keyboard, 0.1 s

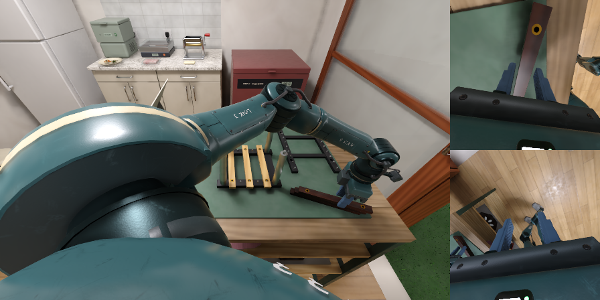R 513 246 -218, -1 100 0, -24 0 -97, 46. L 384 518 320, 0 100 0, -36 0 -93, 34. Base. Head 57 43. Camera 568, 0 68 73, 100 0 0

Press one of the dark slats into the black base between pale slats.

-
